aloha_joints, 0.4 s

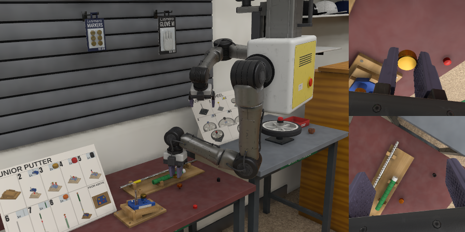R joints 97 9 -105 115 86 -102 -10, 397 -27 372, 19 -43 -88, -91 -41 0, 94. L joints -1 -11 11 114 -11 -110 87, 371 247 112, 0 0 -100, -98 -21 0, 24. Torso joints 453. Base. Camera -487 1378 774, 58 -77 -27, -80 -59 -4
[-0.016, -0.192, 0.192, 1.982, -0.197, -1.923, 1.517, 0.25, 1.695, 0.164, -1.827, 2.005, 1.505, -1.789, -0.168, 1.00, 0.453, 0.000, 0.000, 0.000]

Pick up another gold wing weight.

[0.184, -0.183, 0.523, 1.854, -0.264, -1.910, 2.057, 0.19, 1.696, 0.165, -1.826, 2.005, 1.507, -1.790, -0.170, 1.00, 0.452, 0.000, 0.000, 0.000]
